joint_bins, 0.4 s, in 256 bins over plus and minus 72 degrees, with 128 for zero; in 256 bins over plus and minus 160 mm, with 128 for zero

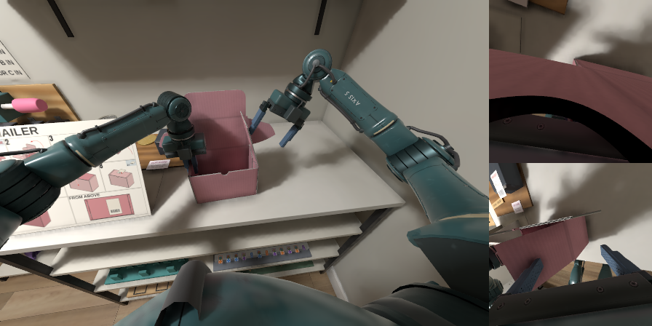R joints 69 47 -45 92 -83 98 -133, 499 -204 1025, 4 49 -87, -6 -87 -49, 110. L joints 82 13 -77 73 80 -98 54, 525 38 925, 0 0 -100, -7 -100 0, 9. Torso joints 355. Base. Head -15 41. Camera 110 -22 1291, 72 -20 -66, -27 -96 0

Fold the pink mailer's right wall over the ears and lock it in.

123 120 122 131 120 120 133 255 128 128 128 128 128 128 128 1 128 128 128 128 128 128
